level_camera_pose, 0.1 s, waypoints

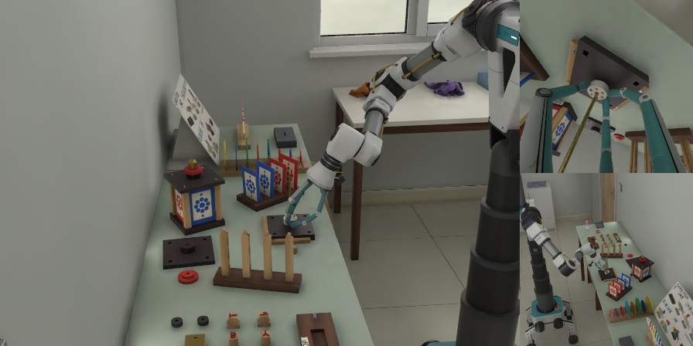R 68 832 1541, -52 85 -2, 6 1 -100, 26, tips 0 -43 201, 7 4 200, -7 3 200. Base. Camera 872, -1 40 92, 100 3 0
R517708635448585498506501400026t500500500i500500500m500500500 B500500500

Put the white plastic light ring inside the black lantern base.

R517709635448586498505501400023t500504499i500499500m500498499 B500501500
